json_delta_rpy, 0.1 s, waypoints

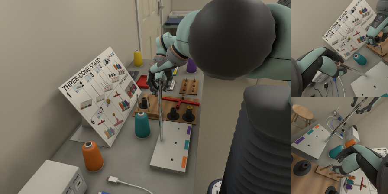R 506 -50 146, 0 1 -100, 24 97 1, 20, tips 12 23 104, 20 55 105, 6 56 105. L 456 109 262, -1 -1 -100, -100 -6 1, 17, tips 13 -25 104, 20 -54 105, 5 -54 105. Base. Camera 325 627 587, 28 -78 -55, -95 -29 -7

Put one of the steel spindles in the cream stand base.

{"right": {"position": {"x": 0.0, "y": -1.1, "z": 0.0}, "thumb": {"thumb_x": 0.0, "thumb_y": 0.1, "thumb_z": 0.0}, "index": {"index_x": 0.0, "index_y": 0.1, "index_z": 0.0}, "middle": {"middle_x": 0.0, "middle_y": 0.1, "middle_z": 0.0}}, "left": {"position": {"x": 1.4, "y": -1.1, "z": 0.4}, "rotation": {"roll": 0.9, "pitch": -0.4, "yaw": 43.2}, "thumb": {"thumb_x": -0.1, "thumb_y": -0.7, "thumb_z": 0.0}, "index": {"index_x": 1.0, "index_y": 0.7, "index_z": -0.3}, "middle": {"middle_x": -0.1, "middle_y": 1.5, "middle_z": 0.0}}, "base": {"forward": 0.7, "left": -0.4, "turn_left": 0.0}}
